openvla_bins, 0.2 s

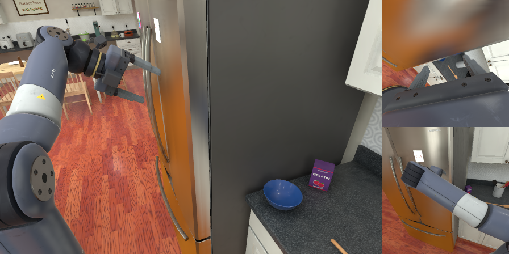R -116 -111 611, 81 28 51, 54 -69 -48, 86. Camera 696, -6 -86 -50

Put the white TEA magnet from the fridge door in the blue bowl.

123 105 138 128 132 99 199
